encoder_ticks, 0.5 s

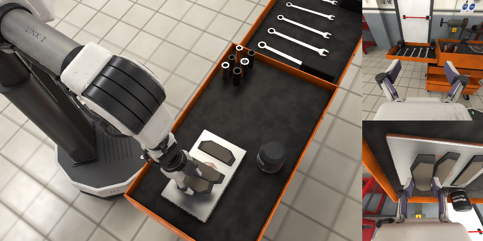R joints 101 50 109 7 31 -20, 386 -524 857, 26 -20 -94, 60 80 0, 45. L joints 89 43 107 98 -89 -19, 463 327 997, 78 -63 -7, -63 -78 -2, 96. Torso joints 845. Camera 384 -814 1774, 1 47 -88, 97 -21 -10
3196,2616,3290,2128,2403,1818,45,3057,2542,3267,3166,1030,1832,96,845

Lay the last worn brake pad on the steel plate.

3120,2592,3226,2093,2396,1964,36,3057,2542,3266,3166,1029,1832,96,845
